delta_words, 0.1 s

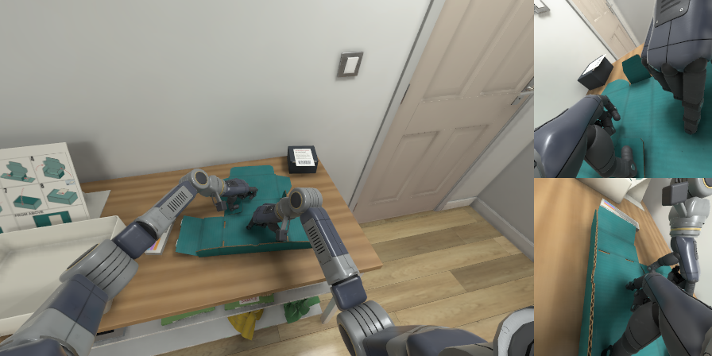R -9 647 407, 0 100 0, -92 0 39, 75, tips 15 -14 121, 15 108 123, 6 44 74, -10 40 66, -22 39 60. L -84 642 529, 14 98 10, -81 17 -56, 29, tips 16 -17 106, 16 -78 107, 6 -44 75, -10 -40 66, -21 -39 60. Base. Camera 659, 0 69 72, 100 0 0

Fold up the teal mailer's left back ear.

R left 1 down 9 near 2 tipleft 1 close 15t499506501i502503498m500500500l500500500 L left 10 up 30 near 1 tipnear 1 tipleft 1 open 1t500501500i500500500m500500500l500500500 B500500500
